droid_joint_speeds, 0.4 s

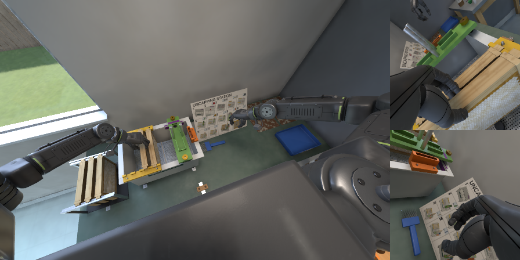R joints 92 83 -131 107 91 -17 -18, 423 -361 296, 0 0 -100, 82 57 0, 24, tips 13 21 104, 20 57 105, 5 57 105, -9 34 56, -18 33 50. L joints 64 43 -96 83 111 -44 -69, 483 139 247, 0 0 -100, 1 100 0, 21, tips 13 -23 104, 20 -57 105, 5 -57 105, -8 -35 47, -18 -35 43. Torso joints 933. Base. Head -19 57. Camera 121 -24 863, 51 -18 -84, -33 -94 0

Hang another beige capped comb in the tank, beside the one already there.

[0.00, 0.00, 0.00, 0.00, 0.00, 0.00, 0.00, 0.71, 0.000, 0.000, 0.000, 0.000, 0.000, 0.000, 0.000, 0.000, 0.000, 0.000, 0.000, 0.000, 0.000, 0.000, 0.000, -0.02, -0.01, 0.01, -0.03, 0.01, 0.00, -0.03, 0.92, 0.000, 0.000, 0.000, 0.000, 0.000, 0.000, 0.000, 0.000, 0.000, 0.000, 0.000, 0.000, 0.000, 0.000, 0.000, 0.000, 0.000, 0.000, 0.000, 0.00, 0.00]
